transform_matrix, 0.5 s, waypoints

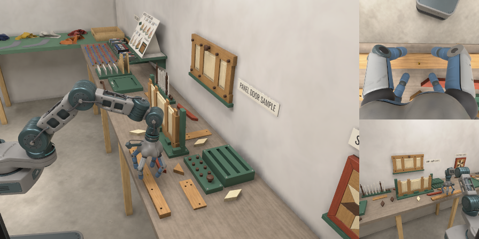R 655 -58 54, -16 -4 -99, 47 87 -12, 84, tips 0 -52 157, 52 0 157, 0 51 157, -52 0 157. Base. Camera 670 -1103 888, 10 87 -49, 99 -11 2
matrix: -0.867 0.471 -0.161 0.655 0.483 0.874 -0.043 -0.058 0.120 -0.115 -0.986 0.054; gripper: 0.084; thumb: 0.000 -0.052 0.157; index: 0.052 0.000 0.157; middle: 0.000 0.051 0.157; ring: -0.052 0.000 0.157
base: 0.000 0.000 0.000

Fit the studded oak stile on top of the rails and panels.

matrix: -0.868 0.472 -0.154 0.655 0.483 0.874 -0.044 -0.057 0.114 -0.113 -0.987 0.027; gripper: 0.085; middle: 0.000 0.052 0.157
